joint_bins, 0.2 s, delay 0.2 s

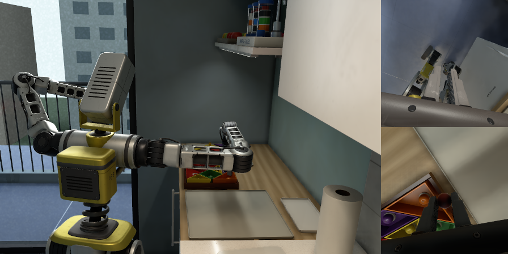R joints 65 84 -58 101 -95 99 -67, 377 -470 100, -1 -7 -100, -99 12 0, 23. L joints -28 141 51 123 -48 75 -94, 321 159 220, 0 1 -100, 42 -91 0, 14. Torso joints 420. Base. Camera -997 -528 697, 95 17 -27, 19 -98 2

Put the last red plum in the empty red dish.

132 100 128 124 122 135 148 50 128 128 128 128 128 128 128 32 128 128 128 128
